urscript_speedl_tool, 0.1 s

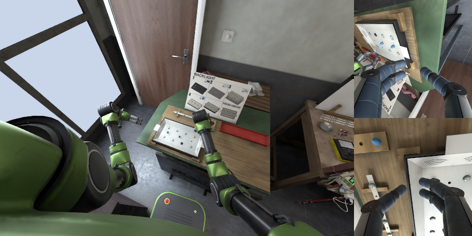R 150 794 474, 0 100 0, -37 0 -93, 22, tips 0 -20 146, 12 19 147, -12 19 146. L -254 745 496, 69 72 10, -65 54 54, 26, tips 0 22 145, 12 -21 147, -12 -21 147. Base. Camera 1710, 0 82 58, 100 0 0

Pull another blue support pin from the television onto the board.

speedl(in_tool([-0.177, 0.138, -0.003, 0.00, 0.00, 0.00]), a=5) # right
rq_move(210) # right
set_thumb([0.000, 0.000, 0.000]) # right
set_index([0.000, 0.000, 0.000]) # right
set_middle([0.000, 0.000, 0.000]) # right
speedl(in_tool([0.000, 0.000, 0.000, 0.00, 0.00, 0.00]), a=5) # left
rq_move(202) # left
set_thumb([0.000, 0.000, 0.000]) # left
set_index([0.000, 0.000, 0.000]) # left
set_middle([0.000, 0.000, 0.000]) # left
set_base([0.000, 0.000, 0.00])
